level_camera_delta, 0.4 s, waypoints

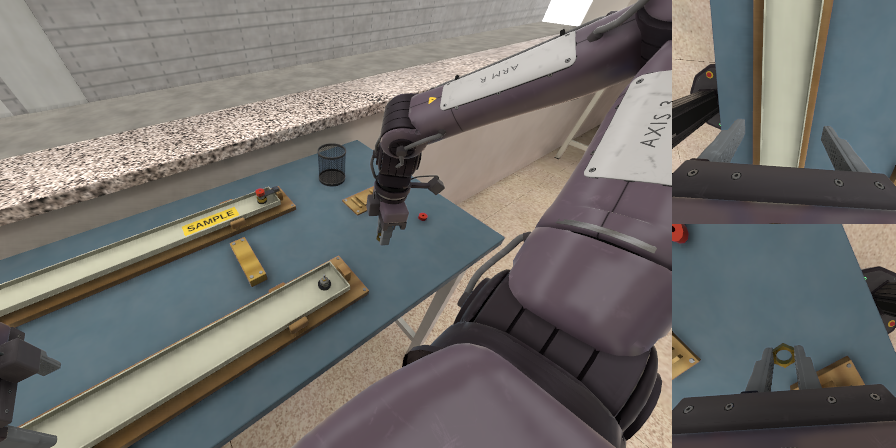R 112 464 431, -1 100 0, 9 0 -100, 24. L -379 411 85, 0 100 0, -56 0 83, 92. Base. Camera 524, 0 70 71, 100 0 0

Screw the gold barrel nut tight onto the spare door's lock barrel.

R449478462499451499476 L499500500500500500500 B500500500
